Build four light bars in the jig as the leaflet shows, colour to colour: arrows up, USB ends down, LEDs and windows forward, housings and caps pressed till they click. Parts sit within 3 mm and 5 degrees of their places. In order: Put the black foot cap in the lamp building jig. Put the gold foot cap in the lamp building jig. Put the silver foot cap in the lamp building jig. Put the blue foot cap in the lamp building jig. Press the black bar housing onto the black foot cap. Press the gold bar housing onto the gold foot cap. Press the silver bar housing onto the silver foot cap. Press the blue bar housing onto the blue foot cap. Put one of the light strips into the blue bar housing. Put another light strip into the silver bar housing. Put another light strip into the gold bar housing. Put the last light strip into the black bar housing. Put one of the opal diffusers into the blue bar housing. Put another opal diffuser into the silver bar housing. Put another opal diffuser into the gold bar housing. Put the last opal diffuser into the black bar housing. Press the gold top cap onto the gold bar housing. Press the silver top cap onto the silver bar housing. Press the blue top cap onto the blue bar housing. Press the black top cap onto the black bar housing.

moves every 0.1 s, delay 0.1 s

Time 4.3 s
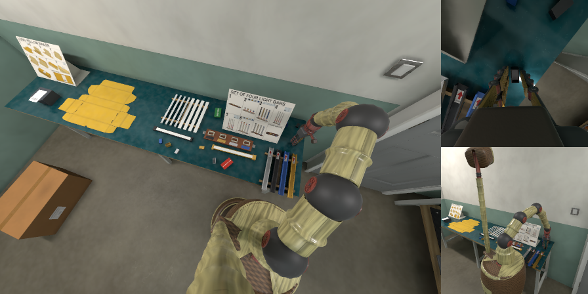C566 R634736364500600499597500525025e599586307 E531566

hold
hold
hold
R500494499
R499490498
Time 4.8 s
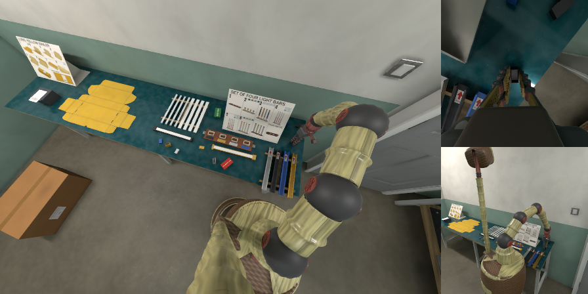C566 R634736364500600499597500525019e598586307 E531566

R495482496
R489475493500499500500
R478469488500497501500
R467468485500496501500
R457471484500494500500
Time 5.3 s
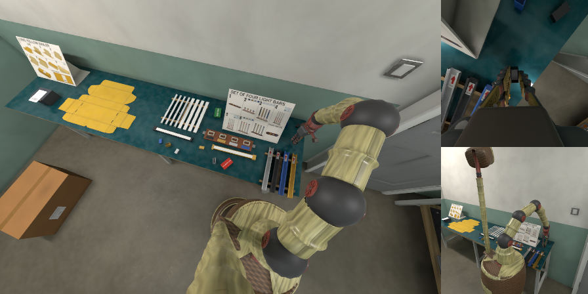C566 R629726362500600499596500527019e594576303 E531566

R449475484499491500500
R443480486499489501500
R441484490499489501500
R441488494499488501500
R440490496499487502500
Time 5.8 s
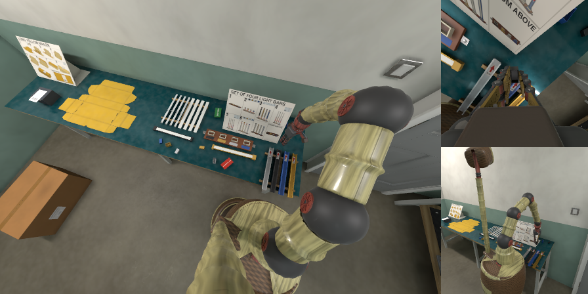C566 R599713355501600499590499544019e574559297 E531566

R439491499500486502500
R439492502500485501500
R438494505500485501500
R438496506500485501500
R439497509500486501500
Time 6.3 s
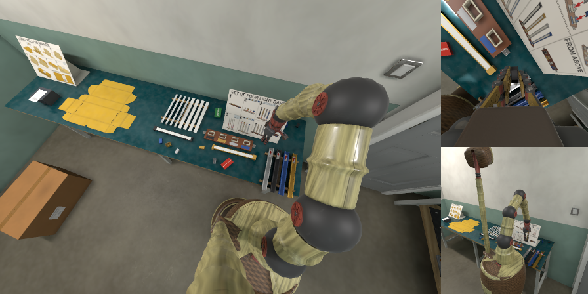C566 R570710356501600499577500564019e560555297 E531566

R440498511500486501500
R440499512500486501500
R440501514500486502500
R440502516500487502500
R441503517500488501500
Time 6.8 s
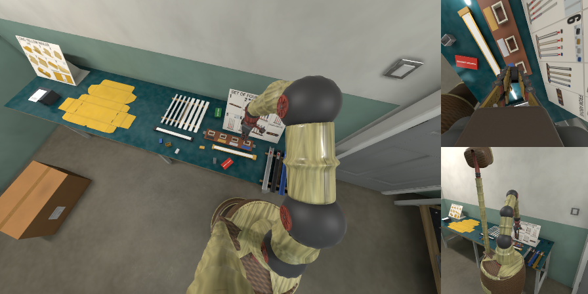C566 R538710362501600498558501582019e543557300 E531566

R441504518500490501500
R442505520501491501500
R443507522501491501500
R445510522501492501500
R448514521500493501500
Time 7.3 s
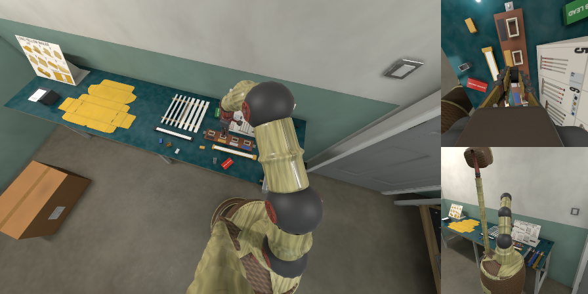C566 R508713373501600498541501591019e526566305 E531566

R454517520501494501500
R465519515501496501500
R476518511501497501500
R487513506501497501500
R495508502501497501500
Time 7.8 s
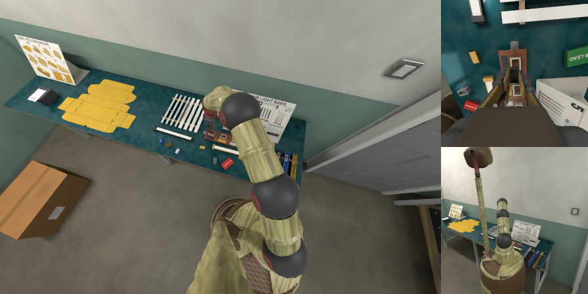C566 R486723382501600498532501595019e514581312 E531566

hold
hold
hold
hold
R500499499
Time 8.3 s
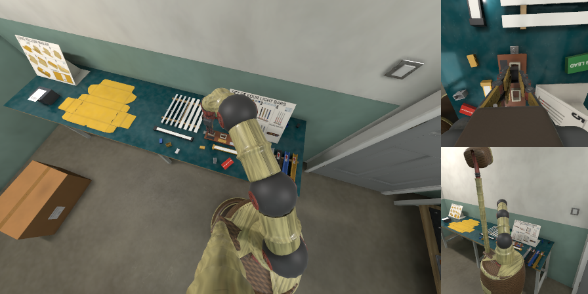C566 R485725383500600499529501596019e513583313 E531566

R501501499
R501503499
R501504499
R501503499
R501503499
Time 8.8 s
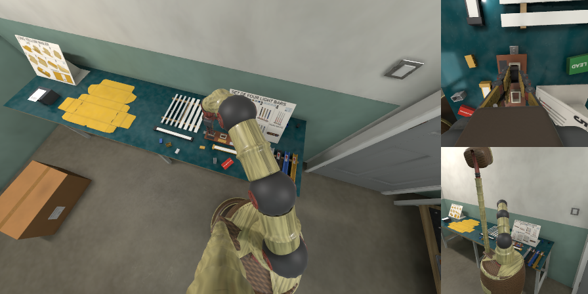C566 R485728383500600499530501596019e513584314 E531566

R501503499
R501504499
R501504499
R501503499
R500503499
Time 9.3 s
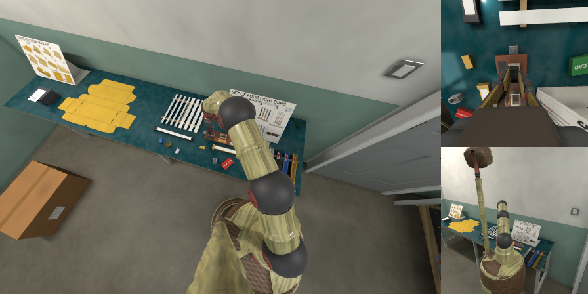C566 R485730384500600499530501596019e513586314 E531566

R500503499
R500503499
R500502499
R501503499
hold
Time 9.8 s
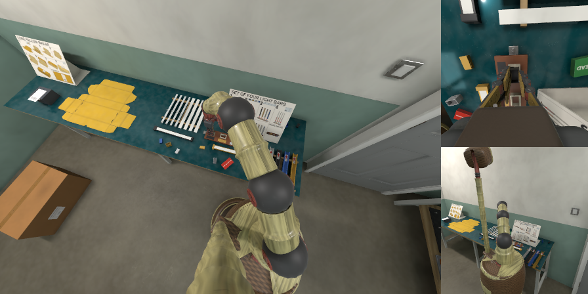C566 R485732384500600499530501596019e512588316 E531566

hold
R500499499
hold
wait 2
R500498498
hold
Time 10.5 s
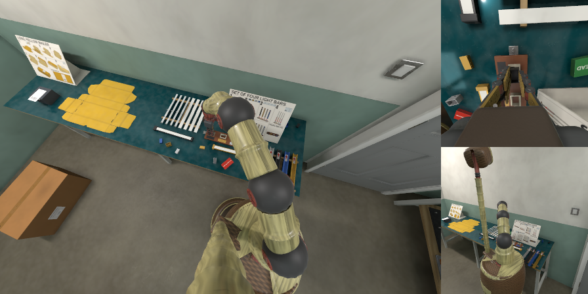C566 R485732384500600499530501596019e513588315 E531566

hold
hold
R501498499500500500513
hold
hold
hold
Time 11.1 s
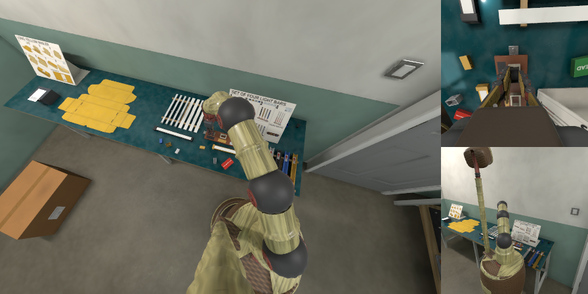C566 R485732384500600499529501596019e513588315 E531566

hold
R500498498
R500498498
hold
hold
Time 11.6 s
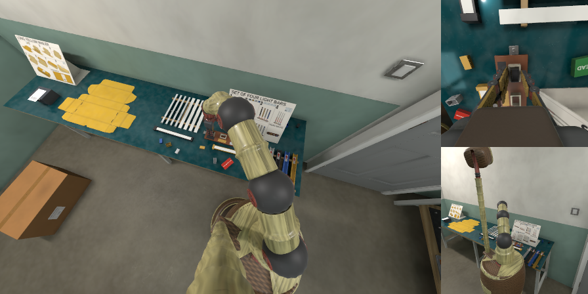C566 R485732383500600499530501596032e513588315 E531566

hold
R500497499
R500495499500500500504
R495486498
R489477496500499500500
R477471492500496500500
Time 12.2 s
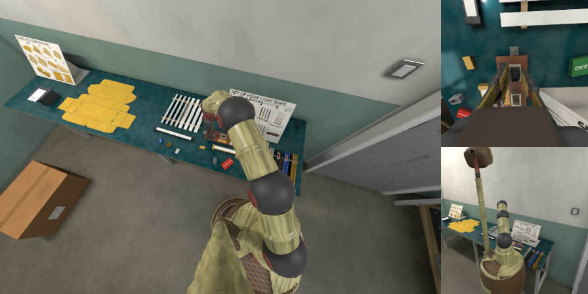C566 R484728383500600499529501596032e512586314 E531566

R466472488500494500500
R455476486500493500500
R447481484500492500500
R443486483500491500500
R442490482500491501500
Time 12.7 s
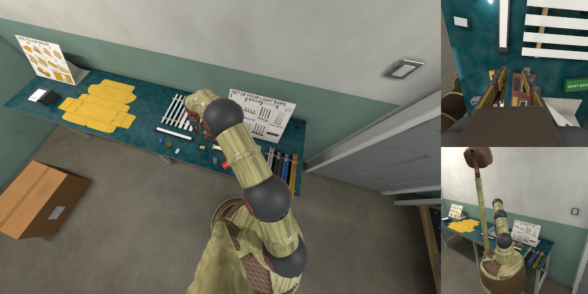C566 R461717378501600499517501598036e503580307 E531566

R442495481500492501500
R441496482500492501500
R441500482500492501500
R442504482500493501500
R446509483500494500500
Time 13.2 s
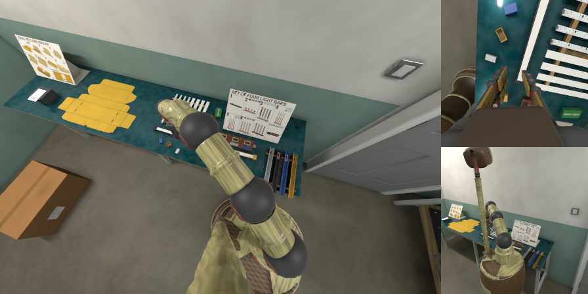C566 R430716369501600499502501600036e487587301 E531566

R452513485501494501500
R463516488501496501500
R474515491500497501500
R486512495500497501500
R496508498500497501500
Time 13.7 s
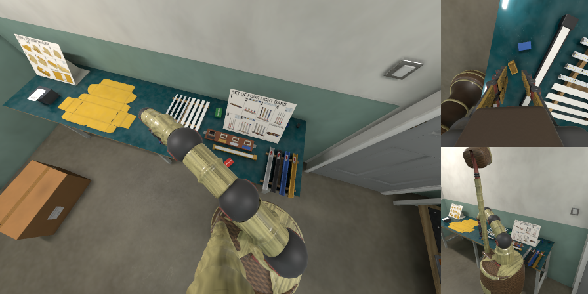C566 R409724363501600499494501600036e475602298 E531566

R500503498
hold
hold
hold
R501499499501498500500
R501500499501495500500
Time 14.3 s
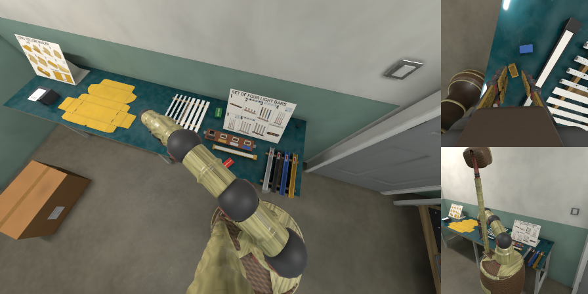C566 R408726363501600499492501600036e474604298 E531566

R501502498500491500500
R502503497500487500500
R502505497501486501500
R501507497501487501500
R502510497500490500500
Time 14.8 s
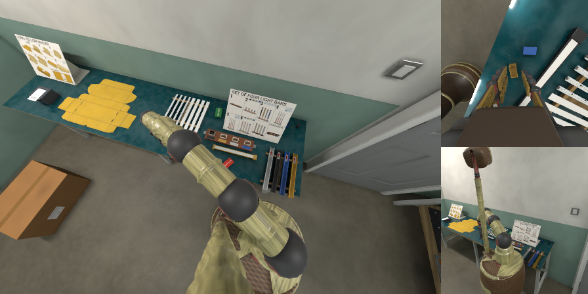C566 R409728362500600500474500596036e474605298 E531566

R501512498500494500474
R501511499
R501508499
hold
hold
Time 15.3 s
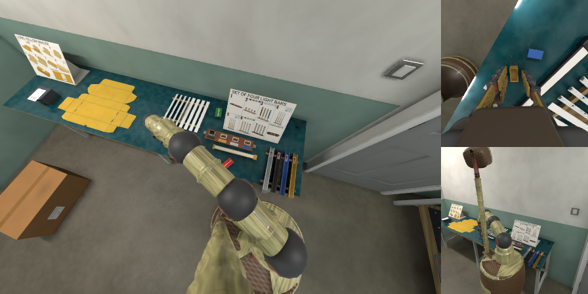C566 R409735362500600500464500593036e474609299 E531566

hold
hold
hold
hold
R501495498
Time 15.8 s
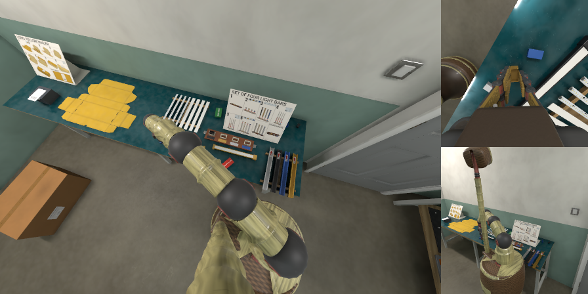C566 R409735362500600500464500593019e473609299 E531566

R502490499
R508481500500501500500
R518475501500503500500
R531473503500505500500
R543473506500507500500
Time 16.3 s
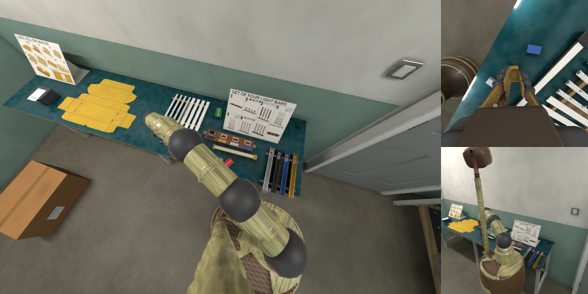C566 R413728363500600500466500594019e476602299 E531566

R553476508500509500500
R559481508499510499500
R561486508499511499500
R561488509500512499500
R562490509500512499500
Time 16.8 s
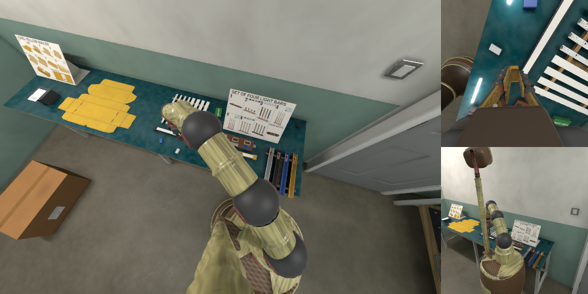C566 R440718367499600500482500598019e491583301 E531566

R562491509500512499500
R563493508499513499500
R563495509500513499500
R563499509500512499500
R562502509500512499500
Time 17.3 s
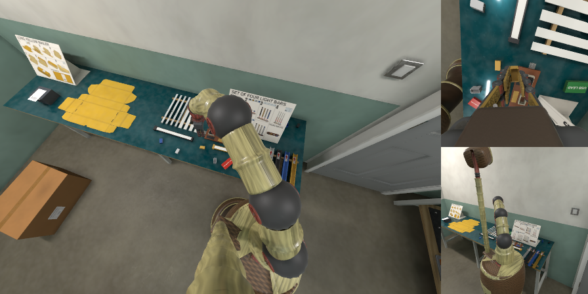C566 R473715372499600500506500600019e509572304 E531566

R559507508500511499500
R553513507500510499500
R541516506500508499500
R529516504500505499500
R516513501501504499500
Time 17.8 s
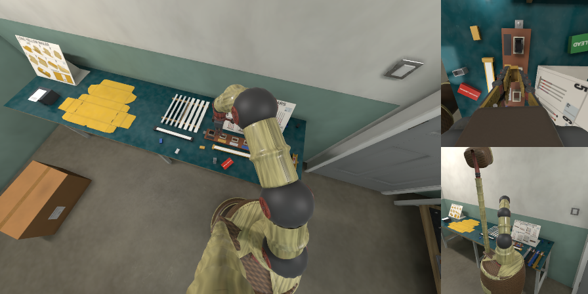C566 R503721377499600499526501597019e524574310 E531566

R507508499501503499500
R502502499
R500499499500501500500
hold
hold
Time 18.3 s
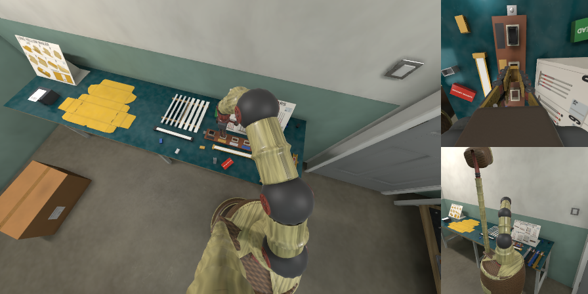C566 R506725377500600499529500596019e525576311 E531566

hold
R500500498
R500503498
R500504498
R500504498
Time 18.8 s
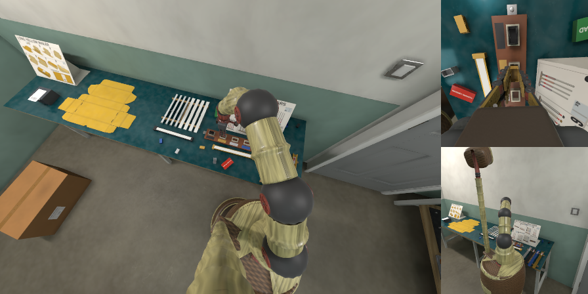C566 R506727377500600499530501596019e525577311 E531566

R500503498
R501503498
R501503498
R500503498
R500504498
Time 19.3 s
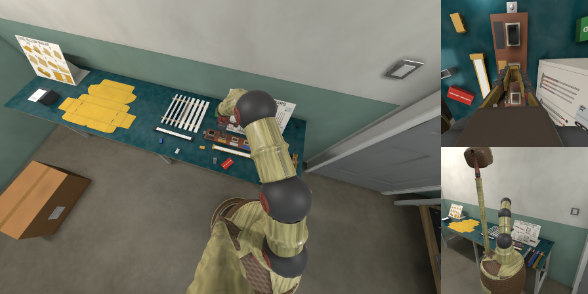C566 R506729377500600500530500595019e524578312 E531566

R500504498
R500504498
R500503498
R500502498
hold
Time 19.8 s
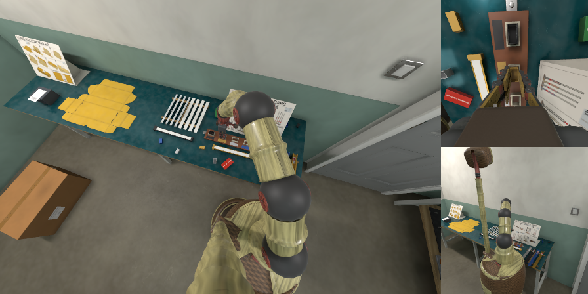C566 R506732377500600500530500595019e524580313 E531566

R500500498
hold
R500498499500500500500
hold
hold
hold
hold
R500498499500500500513
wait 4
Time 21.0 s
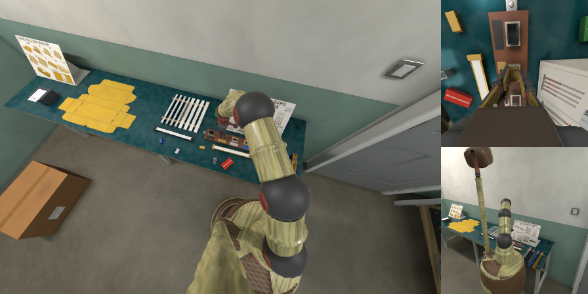C566 R506732377501600499530500595022e524580313 E531566

hold
hold
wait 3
R501495498
R501492497500500501504
R500485496500503501500
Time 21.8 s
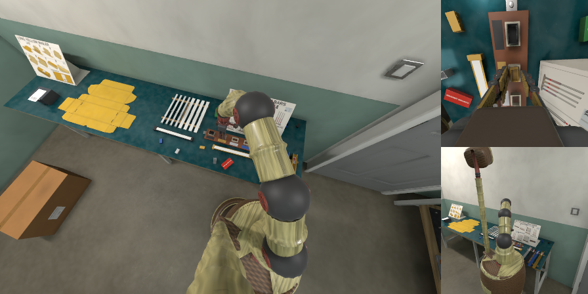C566 R506731377501600499530500595032e524580313 E531566

R499478494500507500500
R497472490501513500500
R496471484500518500500
R494472476499523500500
R491475469499526500500
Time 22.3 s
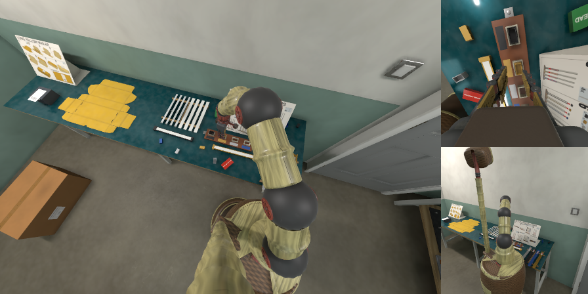C566 R505720373500600500546500589036e525570307 E531566

R489480463500527500500
R488485460500527500500
R487490458499526500500
R487496456499526500500
R487503456499527500500
